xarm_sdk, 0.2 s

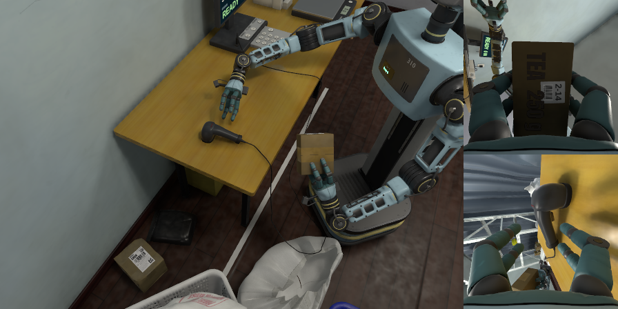R 663 -188 828, 52 78 -34, -19 -28 -94, 58, tips 19 -37 131, 19 37 131, -19 37 131, -19 -37 131. L 446 129 831, 17 -74 65, 17 67 72, 60, tips 19 40 131, 19 -36 131, -19 -37 131, -19 39 131. Camera 910 700 1767, -17 -58 -79, -96 29 -1
right.set_servo_cartesian([662.5, -187.9, 827.8, -109.9, -0.2, -33.5])
right.set_gripper_position(440)
right.move_thumb(18.6, -37.4, 131.1)
right.move_index(18.6, 36.7, 131.0)
right.move_middle(-18.6, 36.9, 131.0)
right.move_ring(-18.6, -37.0, 131.1)
left.set_servo_cartesian([445.8, 129.2, 831.3, 47.9, 13.6, 0.8])
left.set_gripper_position(457)
left.move_thumb(18.6, 39.8, 130.8)
left.move_index(18.6, -36.5, 131.2)
left.move_middle(-18.6, -36.9, 131.2)
left.move_ring(-18.6, 39.2, 130.8)

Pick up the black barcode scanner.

right.set_servo_cartesian([670.4, -175.9, 811.9, -109.8, -0.1, -33.5])
right.set_gripper_position(443)
right.move_index(18.6, 36.6, 130.9)
right.move_middle(-18.6, 36.2, 131.2)
right.move_ring(-18.6, -36.7, 131.3)
left.set_servo_cartesian([445.8, 129.0, 831.8, 47.8, 13.6, 0.8])
left.set_gripper_position(345)
left.move_thumb(18.6, 31.7, 130.2)
left.move_index(18.6, -19.8, 129.1)
left.move_middle(-18.6, -20.1, 129.1)
left.move_ring(-18.6, 24.2, 129.0)
